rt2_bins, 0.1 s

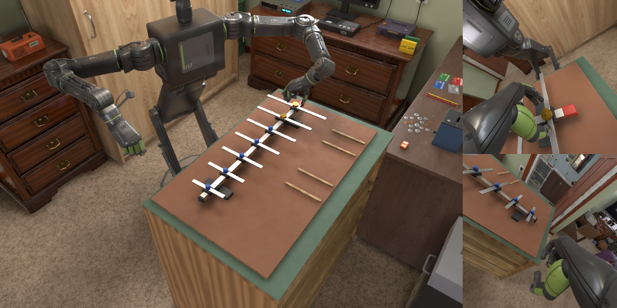R 351 -419 1013, -1 0 -100, 97 26 -1, 15, tips 18 26 107, 17 68 107, 6 43 74, -10 40 66, -21 39 60. L 398 307 960, 2 -1 -100, 86 51 2, 49, tips 15 -15 124, 24 -79 126, 6 -79 125, -9 -40 65, -22 -39 60. Base. Camera 1346 -650 1926, -60 39 -70, 56 83 -3

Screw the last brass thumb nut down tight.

0 128 128 128 128 128 128 215 128 128 128 128 128 128 128 128 128 128 128 128 128 128 128 120 126 141 128 128 128 123 128 128 128 128 128 128 128 128 128 128 128 128 128 128 128 128 128 128
